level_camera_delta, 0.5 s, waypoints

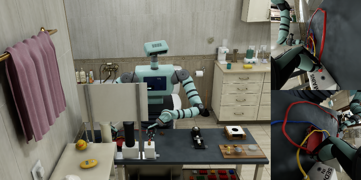R -221 1038 1444, -15 91 -39, 96 23 17, 0, tips 13 33 105, 13 49 106, 6 38 53. L 53 1028 1430, -20 72 -66, 96 0 -28, 0, tips 13 -31 105, 14 -46 106, 6 -37 57. Base. Camera 1089, -2 41 91, 100 5 0

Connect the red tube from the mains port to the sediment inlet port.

R500504499500500500500t501507498i502493498m500500502 L500503500t500491497i501510497m500500499 B501500501
